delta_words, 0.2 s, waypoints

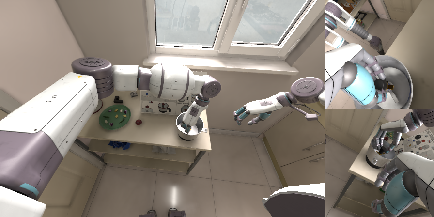R 429 536 345, 0 100 1, -98 0 20, 33, tips 22 31 153, 34 84 154, 9 85 154. L 153 595 372, 16 97 21, 52 -26 81, 22, tips 21 -36 153, 34 -79 154, 9 -79 154. Base. Camera 1522, 0 78 63, 100 0 0

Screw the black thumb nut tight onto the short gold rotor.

R right 0 open 1t500500500i500500500m500500500 L left 1 down 1 cw 28 close 15t500485496i499505498m500508497 B500500500
